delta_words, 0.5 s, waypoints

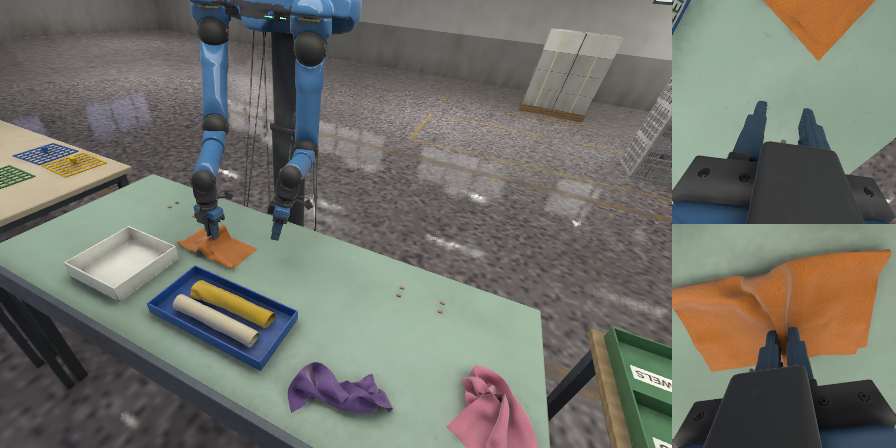R -397 767 957, 0 100 0, -89 0 45, 12. L -159 713 921, -23 97 -8, -9 6 99, 39. Base. Camera 824, 5 58 81, 100 -8 0

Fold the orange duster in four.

R down 8 close 4 L right 0 B500500500
